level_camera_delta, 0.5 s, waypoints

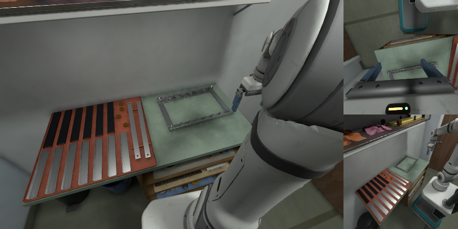R 293 399 422, 0 100 0, -98 0 -20, 110. Base. Camera 1520, 0 73 69, 100 0 0

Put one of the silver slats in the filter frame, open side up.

R495501503500501500500 B507500543
